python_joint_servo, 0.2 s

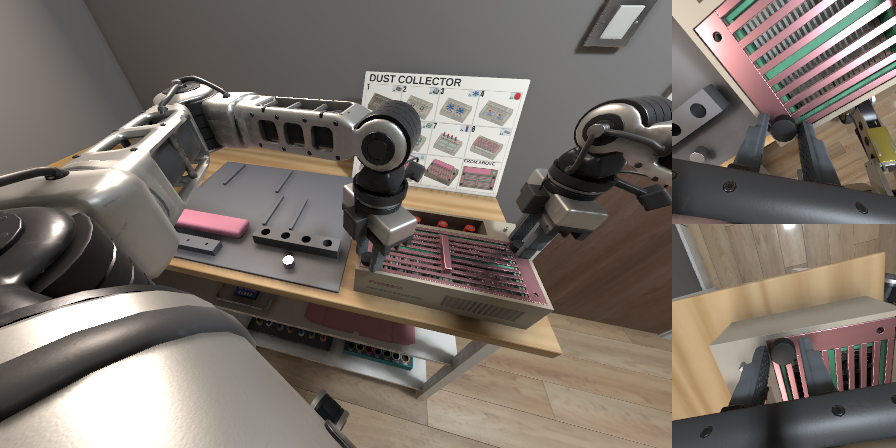R joints 93 14 -90 69 -88 91 120, 526 -50 911, 0 0 -100, -91 -42 0, 31. L joints 89 49 -85 128 92 -94 -125, 335 155 911, 0 0 -100, -40 -92 0, 31. Torso joints 347. Base. Head 37 44. Camera 105 50 1224, 57 44 -69, 61 -79 0
right.servo_j([1.615, 0.242, -1.575, 1.197, -1.532, 1.592, 2.095])
right.gripper.move(0.031)
left.servo_j([1.551, 0.852, -1.476, 2.233, 1.609, -1.641, -2.174])
left.gripper.move(0.031)
torso.move(0.347)
base.move(0.000, 0.000, 0.000)
head.move(0.653, 0.766)

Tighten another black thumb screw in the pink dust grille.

right.servo_j([1.612, 0.241, -1.570, 1.197, -1.538, 1.595, 1.603])
left.servo_j([1.559, 0.852, -1.486, 2.233, 1.611, -1.635, -1.720])
left.gripper.move(0.038)
